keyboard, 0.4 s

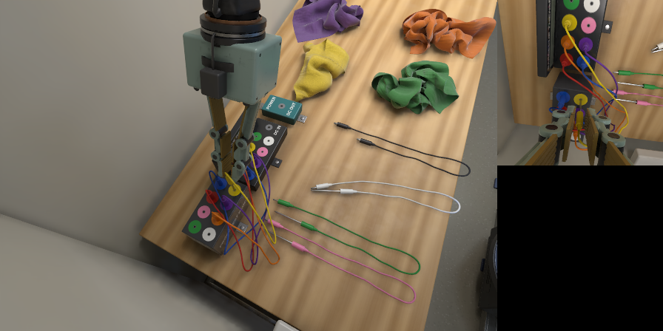R -100 454 253, -19 91 -37, 88 -1 -47, 17. Base. Camera 615, -13 87 48, 99 14 0

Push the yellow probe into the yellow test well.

> r6
